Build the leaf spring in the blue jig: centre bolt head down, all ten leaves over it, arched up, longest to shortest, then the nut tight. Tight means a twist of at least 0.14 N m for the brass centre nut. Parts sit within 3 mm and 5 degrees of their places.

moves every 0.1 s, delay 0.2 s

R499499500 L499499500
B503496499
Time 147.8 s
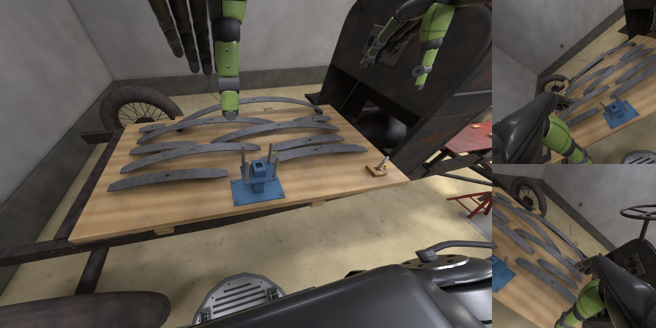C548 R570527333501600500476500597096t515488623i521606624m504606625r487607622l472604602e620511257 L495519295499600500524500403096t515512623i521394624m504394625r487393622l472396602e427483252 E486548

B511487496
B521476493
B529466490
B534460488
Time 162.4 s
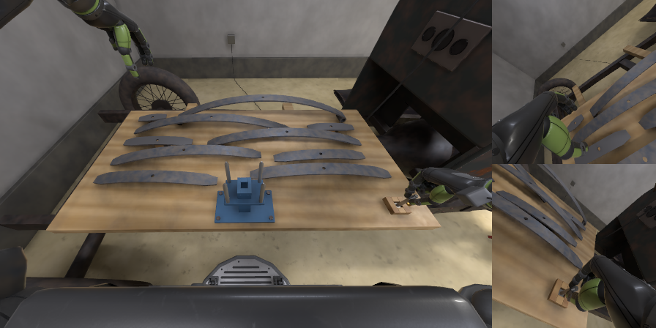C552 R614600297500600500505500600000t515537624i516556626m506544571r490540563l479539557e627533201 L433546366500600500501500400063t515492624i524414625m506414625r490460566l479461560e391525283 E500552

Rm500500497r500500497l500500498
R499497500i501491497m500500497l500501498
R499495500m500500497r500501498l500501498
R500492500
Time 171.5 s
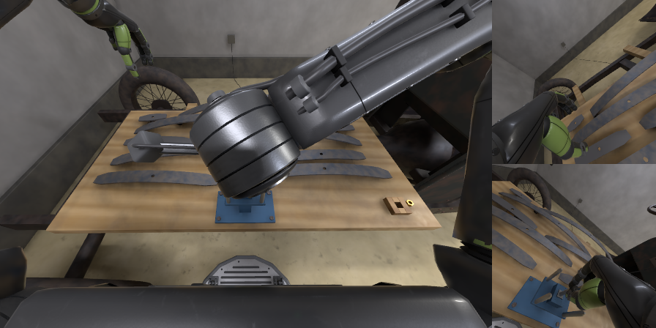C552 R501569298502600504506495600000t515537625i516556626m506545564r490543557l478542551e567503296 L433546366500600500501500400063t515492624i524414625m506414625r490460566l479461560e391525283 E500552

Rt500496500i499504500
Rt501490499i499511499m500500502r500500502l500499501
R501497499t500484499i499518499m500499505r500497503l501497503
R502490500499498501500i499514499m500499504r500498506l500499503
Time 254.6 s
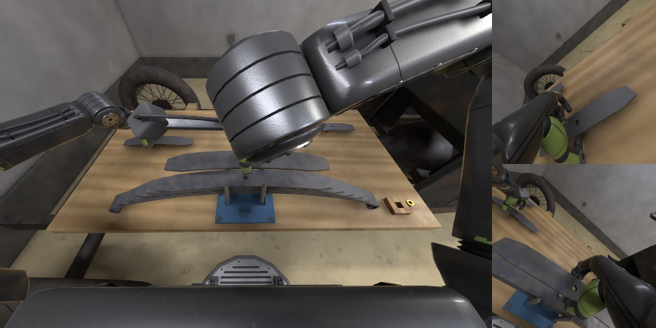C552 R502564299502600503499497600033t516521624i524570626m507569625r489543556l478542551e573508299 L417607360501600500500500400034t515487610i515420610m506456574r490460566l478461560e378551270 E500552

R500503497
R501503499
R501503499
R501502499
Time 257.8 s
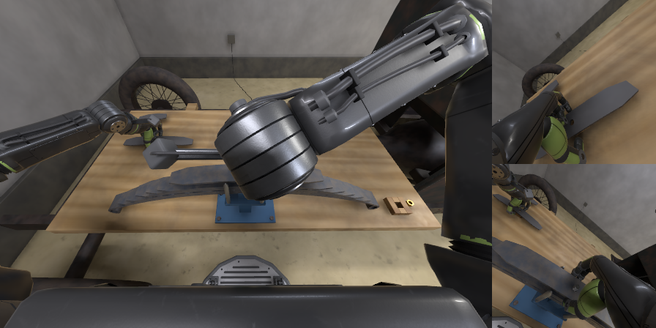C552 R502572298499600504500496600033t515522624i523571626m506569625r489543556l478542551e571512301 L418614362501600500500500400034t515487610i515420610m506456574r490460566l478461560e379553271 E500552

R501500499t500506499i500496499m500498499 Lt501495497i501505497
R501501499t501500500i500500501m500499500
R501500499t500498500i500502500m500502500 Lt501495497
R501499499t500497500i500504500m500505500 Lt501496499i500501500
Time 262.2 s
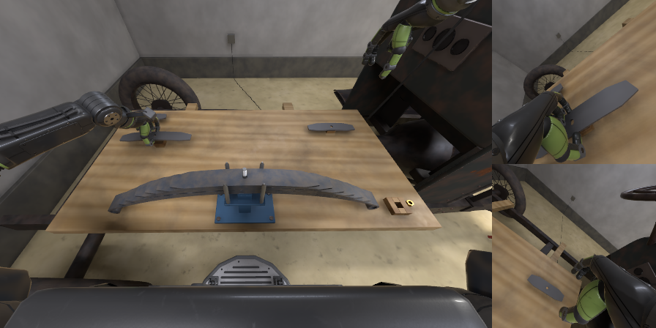C552 R590546367500600500499500600065t515499625i520597626m505561612r490540566l478539559e618532281 L417608362500600500500500400023t516478607i516426608m506455563r490457556l478458551e378552271 E500552

Ri496506498
hold
Rm500500494
hold
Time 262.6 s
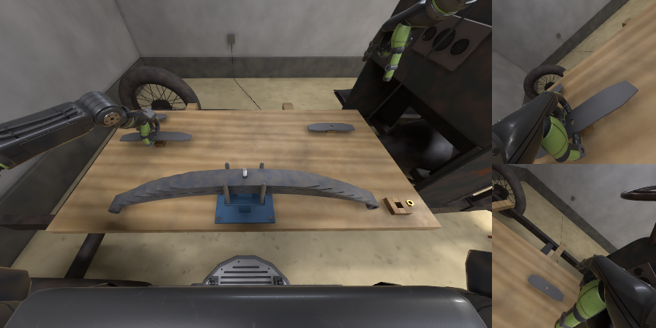C552 R590546367500600500499500600072t515488623i515606624m506543578r490540566l478539559e618532281 L417608362500600500500500400023t516478607i516426608m506455563r490457556l478458551e378552271 E500552

hold
hold
hold
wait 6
R500507502t500506501i500488502 L504492497
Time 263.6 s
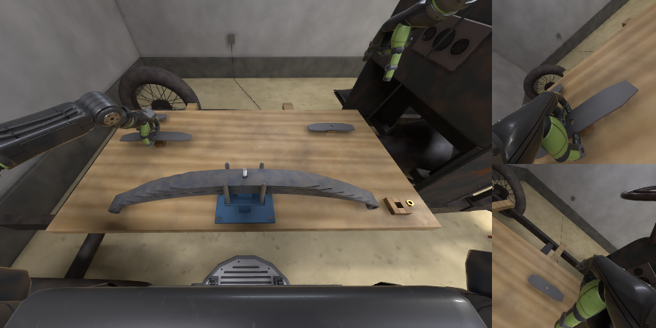C552 R590546367500600500499500600072t515488623i515606624m506544574r490540566l478539559e618532281 L417608362500600500500500400023t516478607i516426608m506455563r490457556l478458551e378552271 E500552

R500517506t500512501i500482497 L509487495
R501530510t500514501i500484496e501509502 L517483493
R501540513t500512497i500488488e501512503 L525481490
R500546515t500511491i500495492e500516505 L534478485
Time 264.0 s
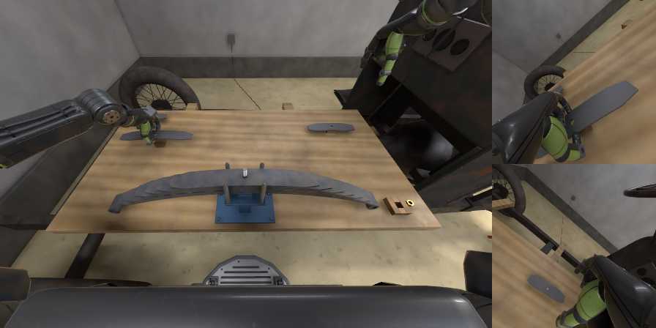C552 R590553370500600500499500600052t515499624i515588622m506544574r490540566l478539559e618534281 L421604360500600500500500400023t516478607i516426608m506455563r490457556l478458551e378550271 E500552

R500547516500499500500t500509489i500496493 L540477483
R500547515t500502495i500498496 L542477482e510489515
R500546514t500503494i500499499 L542476481e513485517
R500545511501500501500t500505499i500496499m500500499 L543475481
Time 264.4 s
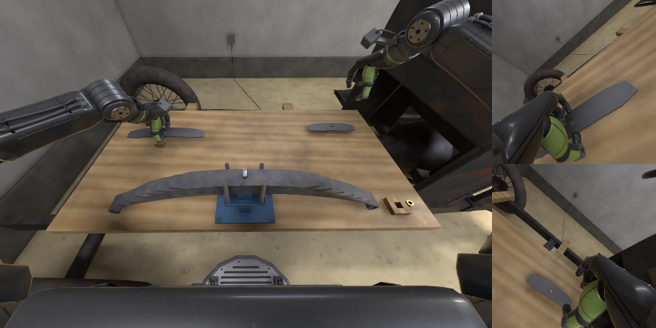C552 R590577378500600499498501600037t515510615i516580611m506544574r490540566l478539559e617542284 L440594352500600501500501400023t516478607i516426608m506455563r490457556l478458551e380547275 E500552

R500545508t500502496i500500499m500499500 L543476480
R500541505t500502500i500497499m500500499e498514503 L543475481
R500540503t500507499i501494498m500500497r500500498l500500498e498512503 L543476481500500501500
R500531501t500499498i500502500m500500501r500500501l501500500 L543476482
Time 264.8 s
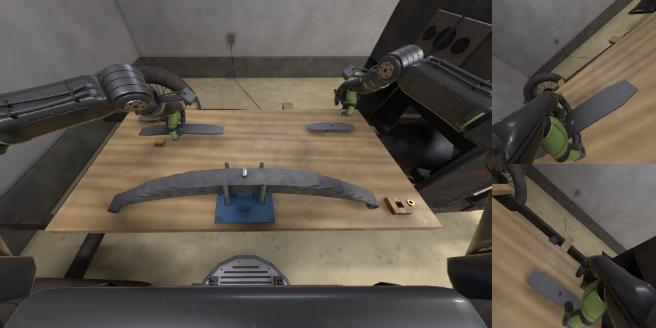C552 R590597382500600500498500600032t515514612i516578611m506543574r490540566l478539559e616550286 L459584344500600501500501400023t516478607i516426608m506455563r490457556l478458551e387541283 E500552

R499522499m500500501r500500501 L543477481
R499510499m500500502l500500501 L543476480
L541476480
L538478478e532478515
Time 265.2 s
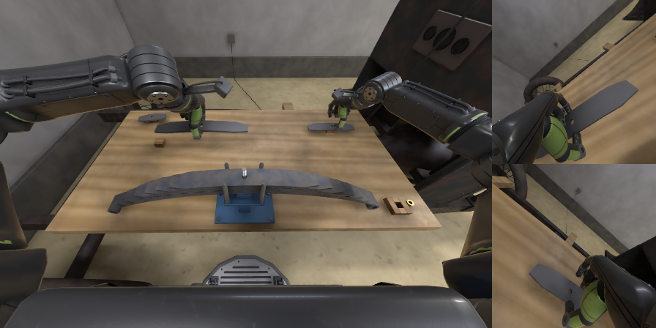C552 R590605382500600500498500600034t515513610i515580611m506543574r490540566l479539559e616553286 L478574335499600501500501400023t516478607i516426608m506455563r490457556l478458551e400533294 E500552

L535480474
L529483469
L523487467
R499498499 L517490465
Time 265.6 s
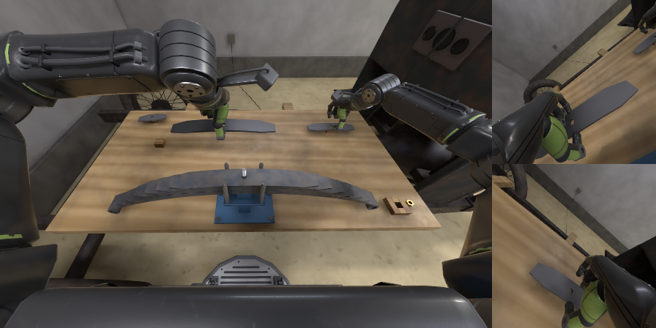C552 R590605382500600500498500600034t516513610i515581611m506543574r490540566l478539559e615553286 L491568326499600501500501400023t516478607i516426608m506455563r490457556l478458551e414524299 E500552

L511493464e517485500
L507495465e512478494
L504497468e509477492
L501498475
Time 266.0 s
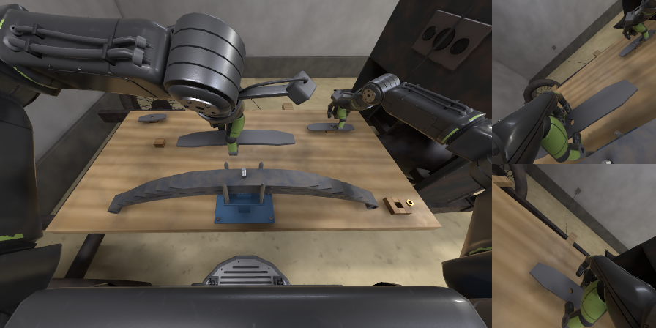C552 R590605382500600500498500600034t516513610i515581611m506543574r490540566l478539559e615553286 L497565310499600501500501400023t516478607i516426608m506455563r490457556l478458551e421517299 E500552

L499498482
L499498491
L499498497
L499498499
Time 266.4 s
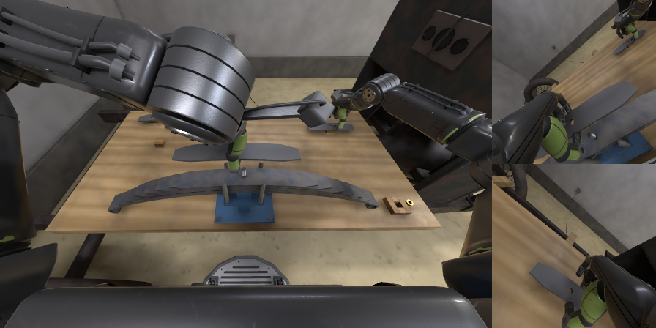C552 R590605383500600500498500600034t516513610i515581611m506543574r490540566l478539559e615553287 L497566303499600501500501400023t516478607i516426608m506455563r490457556l478458551e423513298 E500552

hold
hold
hold
R498498499 L498498499
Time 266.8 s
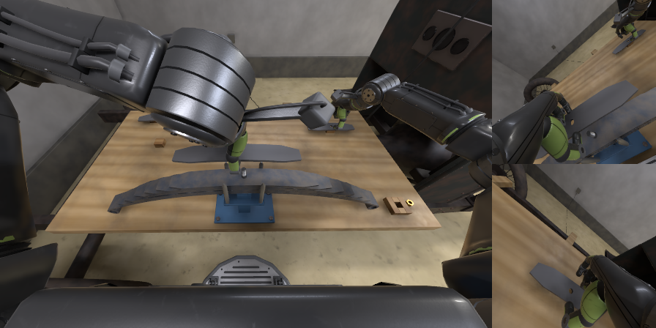C552 R590605383500600500498500600034t516513610i515581611m506543574r490540566l478539559e615553286 L497566303499600500500500400023t516478607i516426608m506455563r490457556l478458551e423513298 E500552

hold
hold
R498498499
L499498499
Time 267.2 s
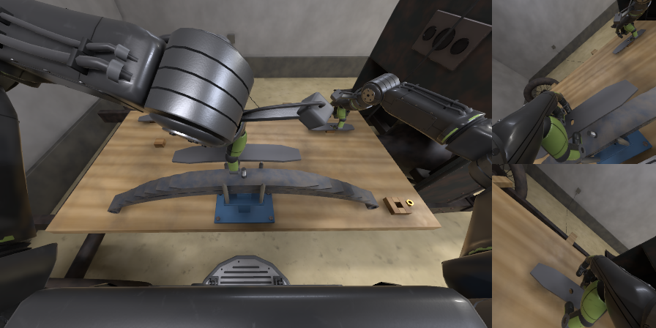C552 R589605383500600500498500600034t516513610i515581611m506543574r490540566l478539559e615553286 L497566303499600500500500400023t516478607i516426608m506455563r490457556l478458551e423513298 E500552

R499498499
L500498497
L502499494
L504500490501500500500
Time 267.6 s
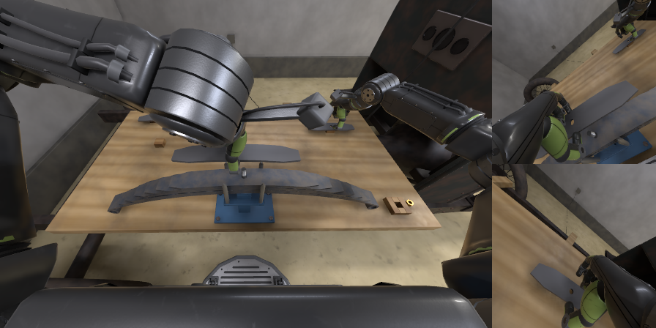C552 R589605383500600500498500600034t516513610i515581611m506543574r490540566l478539559e615553287 L497566302499600500500500400023t516478607i516426608m506455563r490457556l478458551e423513298 E500552

L506500487e513492499
L506501488e512487495
L505503490e510487494
L502504494e507493497
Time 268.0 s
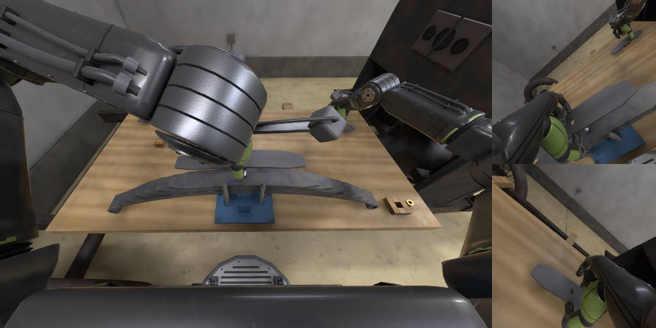C552 R589605383500600500498500600034t516513610i515581611m506543574r490540566l478539559e615553287 L500567298499600501500501400023t516478607i516426608m506455563r490457556l478458551e428509297 E500552

L500503497e504498499
L499503499
L499502499
L499501499
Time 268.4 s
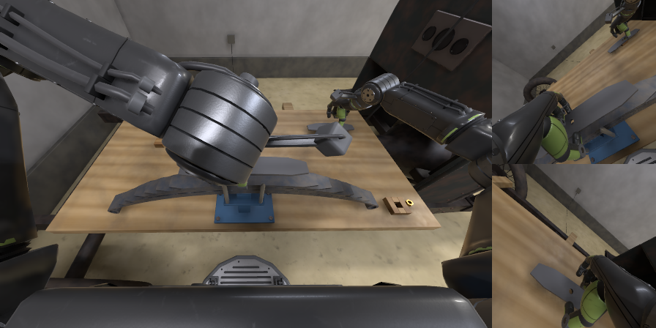C552 R589605383500600500498500600034t516513610i515581611m506543574r490540566l478539559e615553287 L501570297499600501500501400023t516478607i516426608m506455563r490457556l478458551e430508297 E500552

L499501498
L499502498
L499502499
L499501499
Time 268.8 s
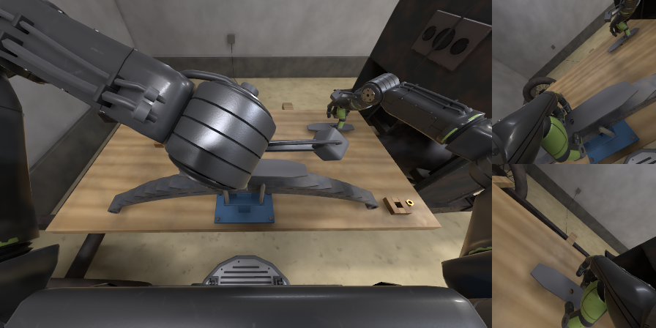C552 R589605383500600500498500600034t516513610i515581611m506543574r490540566l478539559e615553287 L500571296499600501500501400023t516478607i516426608m506455563r490457556l478458551e430508298 E500552

L499500499
L499499499
hold
L499498499
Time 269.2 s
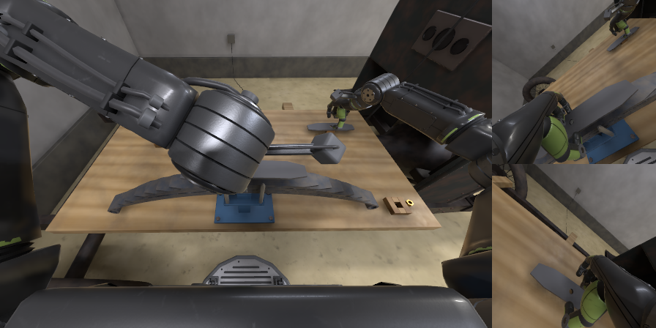C552 R589605383500600500498500600034t516513610i515581611m506543574r490540566l478539559e615553287 L500572297499600501500501400023t516478607i516426608m506455563r490457556l478458551e431509298 E500552

hold
hold
L499502499501500501500
L500506499
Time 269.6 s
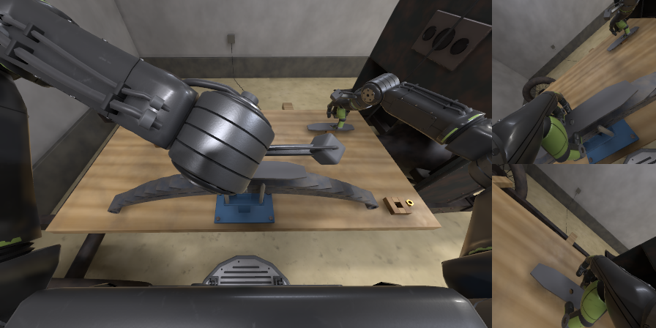C552 R589605383500600500498500600034t516513610i515581611m506543574r490540566l478539559e615553287 L500572297499600501500501400023t516478607i516426608m506455563r490457556l478458551e431509298 E500552

L500509499
L499511499
L498507499
hold
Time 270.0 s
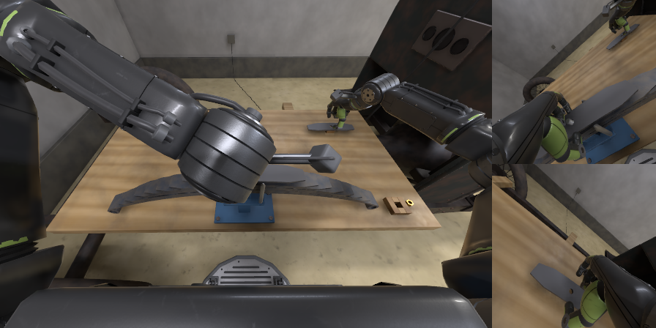C552 R589605383500600500498500600034t516513610i515581611m506543574r490540566l478539559e615553287 L501577297498600502500502400023t516478607i516426608m506455562r490457556l478458551e433511300 E500552

hold
hold
hold
hold
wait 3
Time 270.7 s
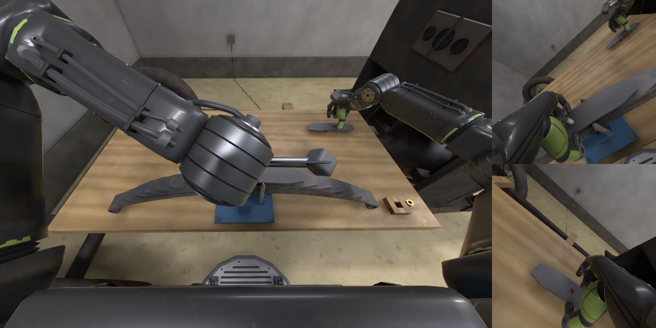C552 R589605383500600500498500600034t516513610i515581611m506543574r490540566l478539559e615553287 L500577297498600501500501400023t517478606i517426608m506455562r490457556l478458551e433511300 E500552

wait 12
Lt502482495i504520491
hold
hold
hold
hold
hold
hold
hold
hold
hold
hold
hold
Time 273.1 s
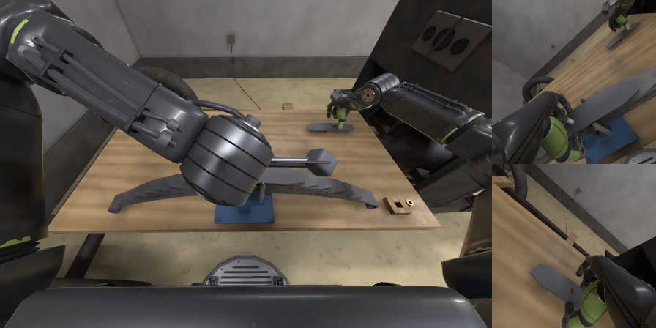C552 R589605383500600500498500600034t516513610i515581611m506543574r490540566l478539559e615553287 L500577297498600501500501400023t517478605i517426608m506455563r490457556l478458551e433511300 E500552

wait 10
R501502499
R504506500500501500500
R504509500
R502511499500501500500
R501510499
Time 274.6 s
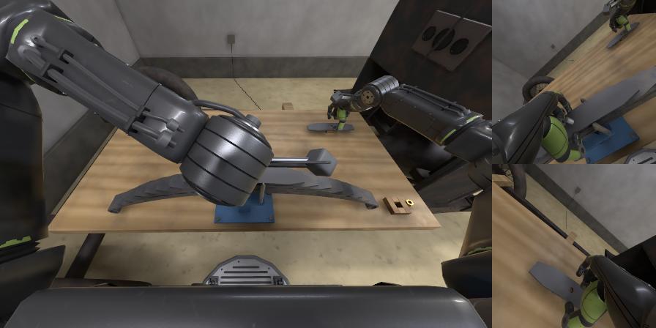C552 R591609383500600500499500600034t516513610i515581611m506543574r490540566l478539559e615554287 L500577297498600501500501400023t517478605i517426608m506455563r490457556l478458551e433511300 E500552

R500508499
R499506499
R499504499
hold
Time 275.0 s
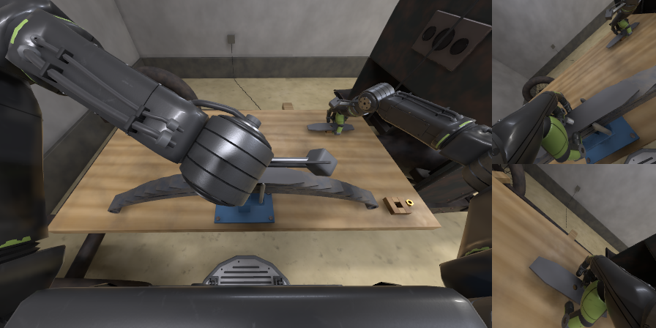C552 R591612383500600500500500600034t516513610i515581611m506543574r490540566l478539559e615556287 L500577297498600501500501400023t517478605i517426608m506455563r490457556l478458551e433511300 E500552

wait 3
Lt503482496
hold
Rt501505497i501495497 L500501499t501488498i501513495
Lt500497499i500504499
L499502499t500501500i500499500
Rt500503499i500496499 Lt498503501i500497500
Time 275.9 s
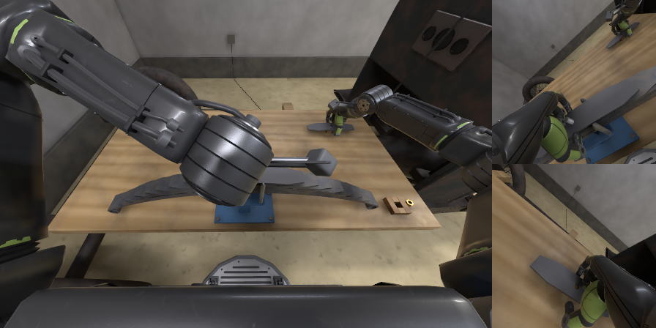C552 R591613383500600500500500600030t516516608i516578609m506543574r490540566l478539559e615557287 L501577297498600501500501400023t516479605i517426608m506455563r490457556l478458551e433511300 E500552

Rt500505500i500499500 Lt499507504i500495503m500500501r500501501l500500501
Lt499508505i499495503m500501506r500502504l500502504
Rt500504499i501495498m500500499r500500499 Lt499510505i499497502r500501503l500501503
Rt501511496i502487495m500500497r500500497l501500498 L499503498t499510504m500501511r500502506l500501504
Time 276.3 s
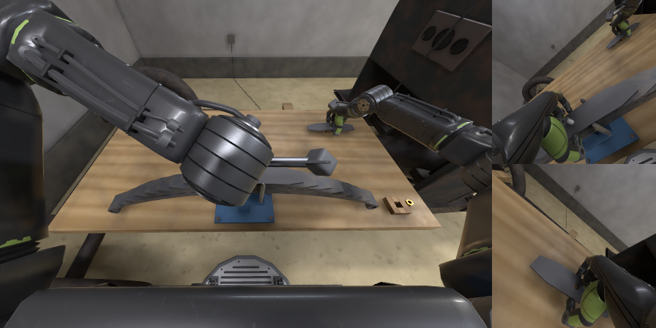C552 R591613383500600500500500600025t516520607i516576608m506543574r490540566l478539559e615557287 L501577297498600501501501400028t515481607i516420611m506456564r490458557l478459552e432511300 E500552

Rt501518494i503480492 L500500498t499506502i499501499m500500509r500501504
Rm500500497r500500497l501500497 L500488499t500499499m500498508r500500504l501502504
Rt502519494i503481493m500500497r500500497 L498478500500500499500m500499507r500500502
Rm500500497r500500497l501500498 L494467502499500498500t501497499r500500502l501501503
